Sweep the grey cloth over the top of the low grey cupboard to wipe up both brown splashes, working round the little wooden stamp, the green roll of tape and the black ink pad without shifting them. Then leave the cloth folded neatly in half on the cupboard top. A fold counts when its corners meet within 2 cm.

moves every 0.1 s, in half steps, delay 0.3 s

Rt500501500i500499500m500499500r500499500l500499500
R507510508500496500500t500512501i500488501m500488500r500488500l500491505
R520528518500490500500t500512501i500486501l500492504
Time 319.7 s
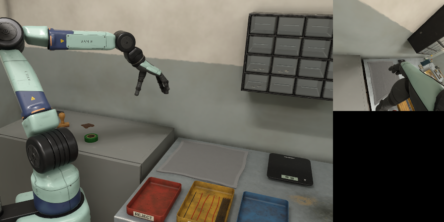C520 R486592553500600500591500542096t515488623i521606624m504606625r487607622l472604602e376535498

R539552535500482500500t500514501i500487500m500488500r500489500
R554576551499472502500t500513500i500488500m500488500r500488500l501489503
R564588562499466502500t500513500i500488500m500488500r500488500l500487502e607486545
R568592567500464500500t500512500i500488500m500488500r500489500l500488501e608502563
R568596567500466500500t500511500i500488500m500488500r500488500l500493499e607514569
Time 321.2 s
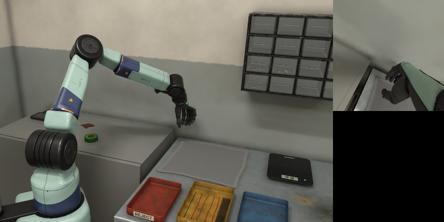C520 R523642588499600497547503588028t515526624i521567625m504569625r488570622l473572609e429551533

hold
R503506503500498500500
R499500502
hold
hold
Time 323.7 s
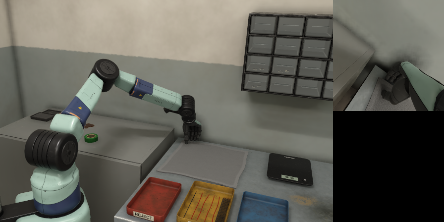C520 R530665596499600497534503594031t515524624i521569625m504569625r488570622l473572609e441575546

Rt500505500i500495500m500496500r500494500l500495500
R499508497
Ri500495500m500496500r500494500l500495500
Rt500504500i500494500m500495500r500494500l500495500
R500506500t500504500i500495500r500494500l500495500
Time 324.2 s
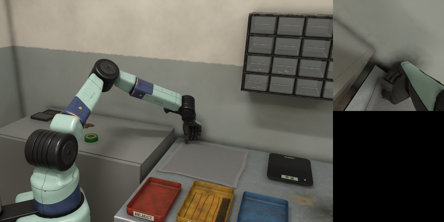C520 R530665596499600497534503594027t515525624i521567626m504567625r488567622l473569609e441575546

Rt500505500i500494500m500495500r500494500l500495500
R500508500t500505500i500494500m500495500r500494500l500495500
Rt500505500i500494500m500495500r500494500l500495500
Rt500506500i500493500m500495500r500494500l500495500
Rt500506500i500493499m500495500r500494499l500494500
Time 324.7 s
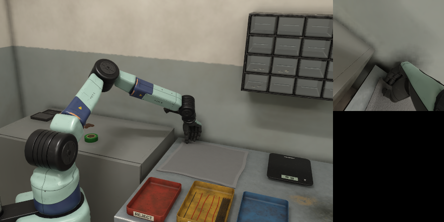C520 R530665596499600497534503594015t515530625i521559626m504560625r487558622l472562609e441575546

Rt500502500i500493499m500495500r500494499l500494500
Ri500494498m500495500l500494500
R498506499m500495500l500495500
Rm500495500
Rt501513497i499496499m500498499
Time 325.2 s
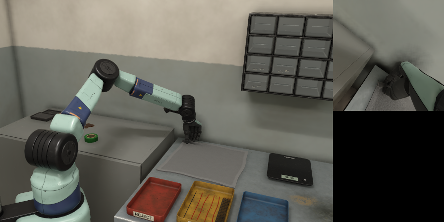C520 R530665596499600497534504594005t515532625i522551626m504553625r487548621l472553610e441575546

R500508500t503529489i498487495m501495496
Rt506543478i497479489m501491493
Rt507545475i496476487m501488493
hold
hold
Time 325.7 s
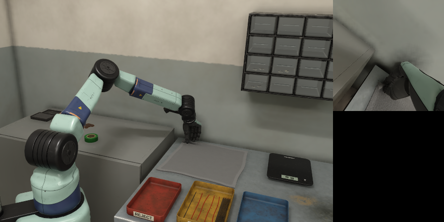C520 R530665596499600497534504594000t514535625i522549625m504550625r487547621l472549610e441575546

hold
R494490489
R489470475
R484442459
R481422450
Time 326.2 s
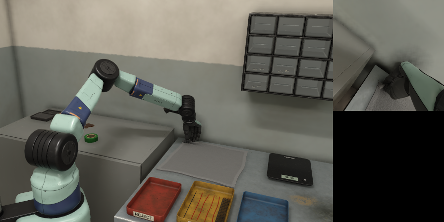C520 R530665596499600497534504594000t514537624i522550625m503550625r487547621l472549610e441575546

R477410441
R474410437
R471414434
R472418432
R472422428
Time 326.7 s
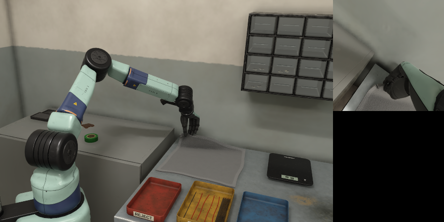C520 R526650585499600497534503594000t514537624i522550626m503550625r487547621l472549610e435564542

R469426424
R466436416
R464450411
R462474405
R458500404e477454445
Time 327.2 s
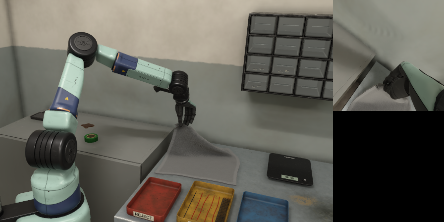C520 R519631568499600497534503594000t514537624i522550626m503550625r487547621l472549610e425549532

R461532407
R464556415
R471574425
R475584435
R478592443
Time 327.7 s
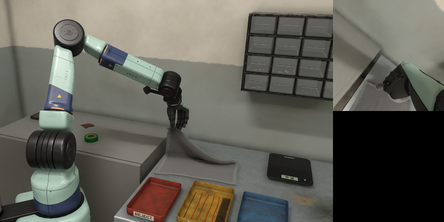C520 R510630546499600497534503594000t514537624i522550626m503550625r487547621l472549610e419537519

R480594453
R485576465
R492552479
R496526489
hold
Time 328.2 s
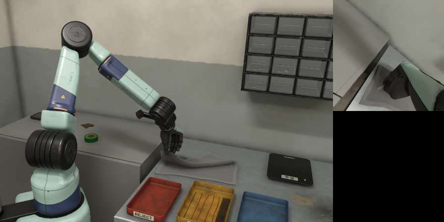C520 R504650532499600497534503594000t514537624i522550626m503550625r487547621l472549610e425538520

hold
hold
R499510497500498500500
R497520497500494500500
R496528494500492500500
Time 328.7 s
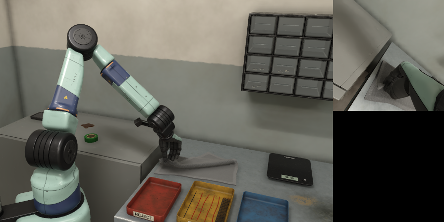C520 R504655530499600497534503594000t514537624i522550626m503550625r487547621l472549610e428541523

R494530495500492500500
R494528493500494500500
R496522494500494500500
R499512497
hold
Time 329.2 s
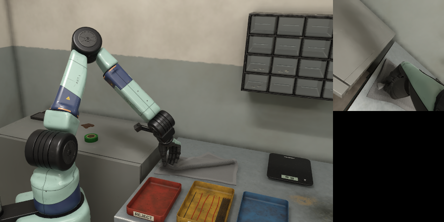C520 R503660529499600497530504595000t514537624i522550626m503550625r487547621l472549610e431543525

R500502500
hold
hold
Rt506538479i497479489m502490494r500502501l500502500
Rt503519492i498494496m501502498r500509501l498510501
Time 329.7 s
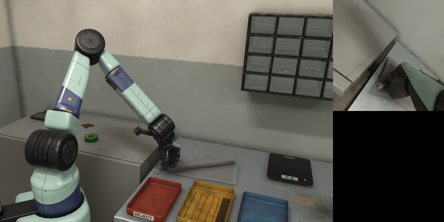C520 R502662529499600497528503596000t514537624i522550626m503550625r487547621l472549610e433545526

Rt501496499i499513501m500513500r499521502l499517501
Rt501486501i500517501m499517501r500516500l500517500
Rt502483501i500518499m499517500r501508499
Rt501488501i500510499m500509500r501506499l501507499
Rt500497500i500503499m500502500l501504499
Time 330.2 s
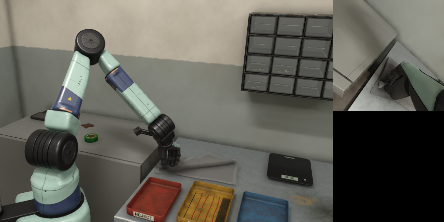C520 R502662529499600497528503596006t514537623i521557626m504558625r487561623l471561611e433545526

hold
hold
Rl500501500
hold
hold
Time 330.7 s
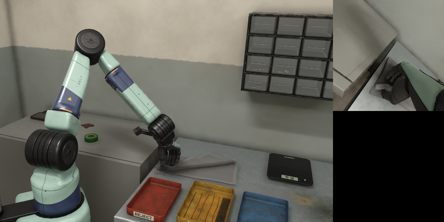C520 R502662529499600497528503596031t515524624i521570625m504570625r488570622l472571609e433545526

R500486500e495486487
R500470500
R505450504
R515440511500496500500
R543442531503482499500
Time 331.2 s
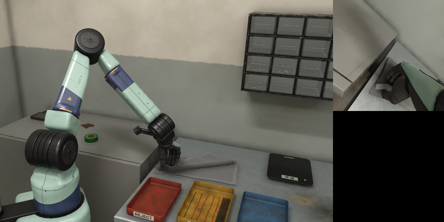C520 R502661529499600497528503596031t515524624i521570625m504569625r488570622l472572609e433544526

R572454549504466500500
R597472567504454500500
R608490576504448500500e602574542
R610508582504446500500e606604558
R609522583502444501500e606624556
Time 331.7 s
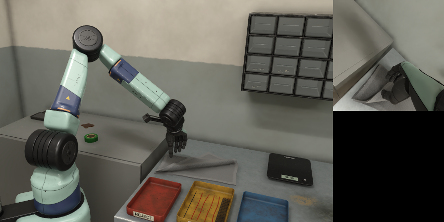C520 R512649535500600498514502599031t515524624i521570625m504569625r488570622l472572609e433542522

R606530584502444501500e612624534
R601530582502446501500
R581524564503458499500
R554516545501470498500
R527506523
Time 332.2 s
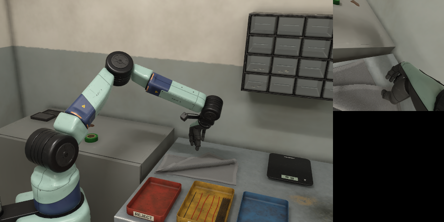C520 R537652554499600499470500595031t515524624i521570625m504569625r488570622l472572609e458565533

R511502509
R504500502503500499500
hold
R500500500
R500502500
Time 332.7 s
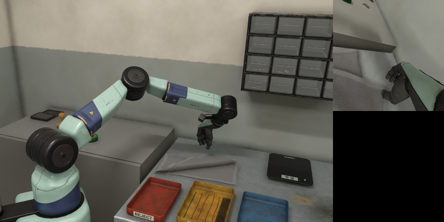C520 R547655562500600499453500588031t515524624i521570625m504569625r488570622l472572609e472579531

R501516498
R503532499
R503544497
R503546499
R501536498
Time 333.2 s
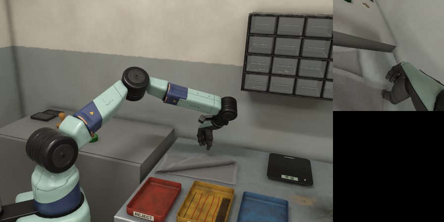C520 R547656562500600500453500588031t515524624i521570625m504569625r488570622l472572609e472579531

R500526500
R500512500
hold
hold
Rt500505500i500496500m500495500r500495500l500495500
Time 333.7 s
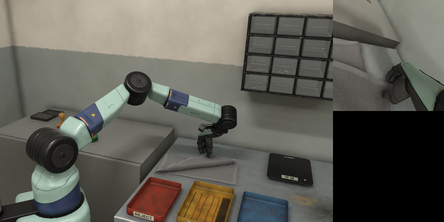C520 R547665562500600500453500588031t515524624i521570625m504569625r488570622l472572609e474583532

hold
Rt500505500i500496500m500495500r500495500l500495500
Rt500504500i500496500m500495500r500495500l501495500
R500504500t500504500i500496500m500495500r500495500l501495500
R500506500t500504500i500496500m500495500r500495500l500495500
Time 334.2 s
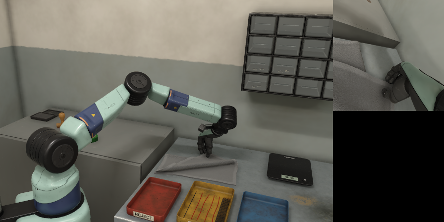C520 R547665562500600500453500588023t515528624i521566625m504565625r488565622l472567609e474584532

Rt500505500i500496500m500495500r500495500l500495500
Rt500505500i500496500m500495500r500495500l500495500
Rt500505500i500495500m500494500r500495500l500495500
Rt500506500i500495500m500494500r500494500l500495500
Rt500506500i500495500m500494500r500494500l500495500
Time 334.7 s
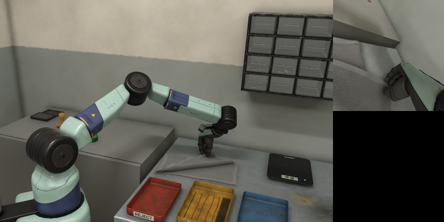C520 R547665561500600500453500588012t515533625i521560625m504558626r488558622l472560609e474584532

Rt500507499i500495500m500493499r500494500l500495500
Rt500501499i500494500r500495499l500495500
Ri500494499
Ri500493498r500499500
Rt501519494i499491496m501494497
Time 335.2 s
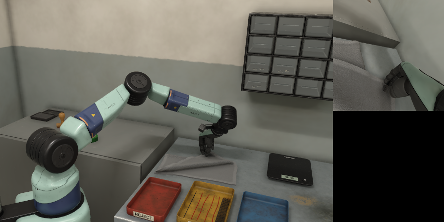C520 R547665562500600500453500588001t516537625i521554626m504551627r488549622l472552609e474584532

Rt503534485i498485492m501490494
Rt506544475i498481489m502487492
R500506500t506538477
hold
Rt508531480
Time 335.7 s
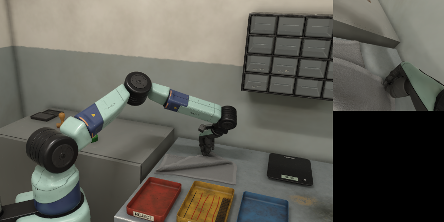C520 R547665562500600500453500588000t515544623i522548624m503548625r488547622l472549609e474584532

hold
hold
R502488492498504499500
R507468481496510498500
R512444464495518497500
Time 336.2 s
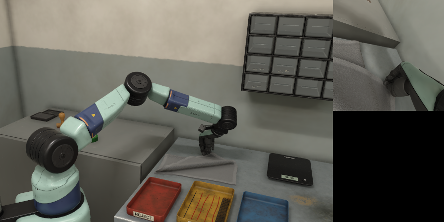C520 R547665562500600500453500588000t513548621i521549624m503546624r488547622l472549609e474584532

R519430449495524497500
R522430438496532498500
R522442433498536499500
R522454429500540500500
R524466425499540502500
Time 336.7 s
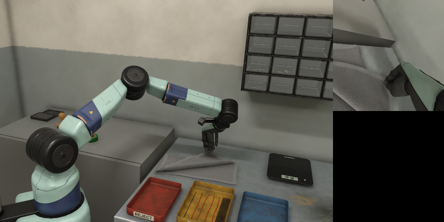C520 R550655554501600497465503593000t513549621i521549625m503546624r488547622l472549609e472578531

R526478424500540500500m502493495r500504500l500502500
R525490426500540500500t506524485i499484492m502495496l500504500
R522500429500540500500t504516490i500488495m502497497
R522514429499538502500t503508495i501492497m501499499
R525536428500532500500t501499499i500497500m500500501
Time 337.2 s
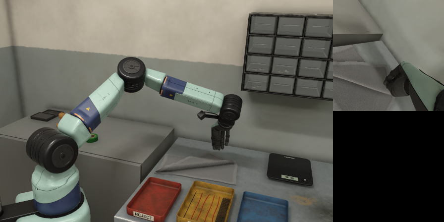C520 R556646537500600497496503600000t513549621i521549625m502547624r488549622l472550609e470569527

R524554429498526499500t499490503i498505502m500501501
R519554445498518499500t499491503
R510540463500510500500t499492502
R506522483500504500500i500502501
hold
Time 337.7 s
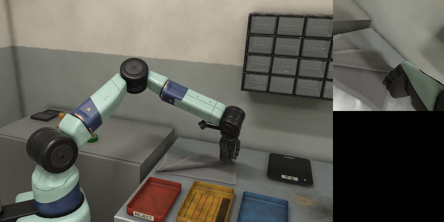C520 R561653521499600497523503597000t514549619i523549625m503548625r488551622l472553609e473569524

Rt498492502i501502501m500502501
hold
Ri501502501
R498498504500498500500
R493492521500488500500t497490502i501505501m499506501r499505500l500504500
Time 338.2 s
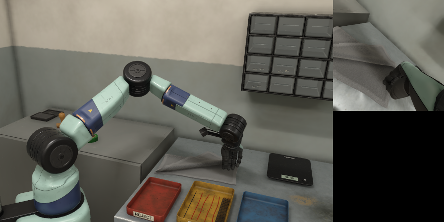C520 R562657517499600497526504597000t514547619i524551626m503548624r488551622l472553609e476572524

R485482546500476500500t498485502i500513502m499512501r500511500l499509500
R477476579500458500500t500482501i499515501m500514500r500514500l500516500
R467474606500446500500t501487501i499515500m501514499r501509499l500511500
R462488621500436500500i499509499m501509500r500509500l500509500
R457502626498434499500t501498501i498503499l501505500
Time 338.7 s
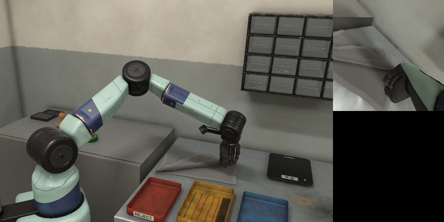C520 R560655523499600497516504599012t512532622i525560628m502558626r487558622l471559609e475572524

R460514625498434499500t501500501l501503500
R460518620498438499500t501501501i499499499
R470516594500450500500t501501501
R479512565500466500500
R490506531t502501501i499499500
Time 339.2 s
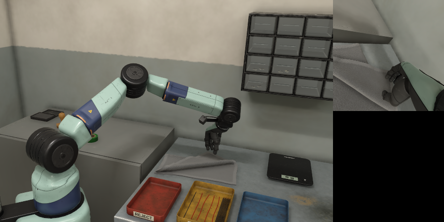C520 R551654551502600495465505594032t513523623i522570627m503569626r488570622l472572609e472575530

R496502514500494500500m501500499
R499500502t501501500
hold
hold
hold
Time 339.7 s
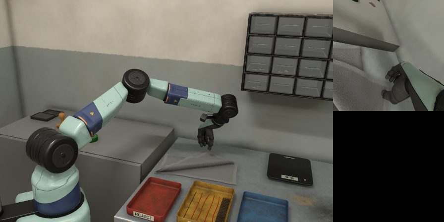C520 R548656562503600495447506585030t515524625i521569626m504569625r488570622l473572609e472581532

R499514502
R499530502
R498540504
R497538501
R497530501
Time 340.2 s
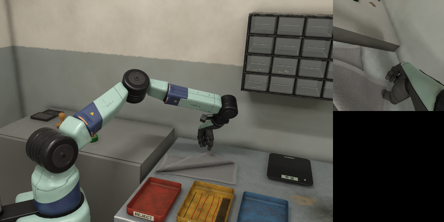C520 R548657562503600495447506585030t515524624i521569626m504569625r488570622l473572609e472581532

R499522502
hold
R500506500
hold
hold
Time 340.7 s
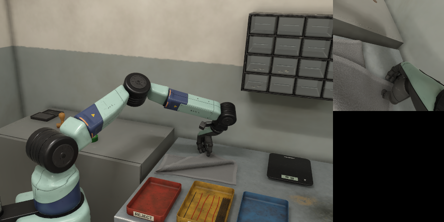C520 R547665563503600495447506585030t515524624i521569626m504569625r488570622l473572609e473585533

R500500500i500500499
hold
R500502500
R500506500
R500508500
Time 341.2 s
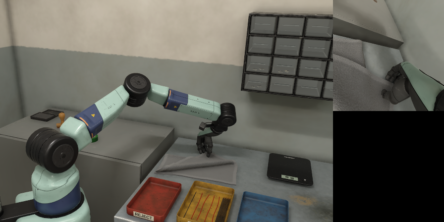C520 R547665562503600495447506585030t515525624i521569625m504569625r488570622l473572609e473585533

R500508500
R501510498i500501501m499500501
hold
hold
Rm500501500
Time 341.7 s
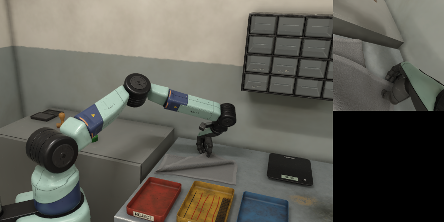C520 R547665563503600496447505585030t515524624i521568625m504569625r488570622l473572609e473586533

hold
Rt500504500i500496500m500495500r500495500l500495500
R501508498m500495500
Rt500504500i500495500m500495500r500495500l500495500
R501508498t500504500i500495500m500495500r500495500l500495500
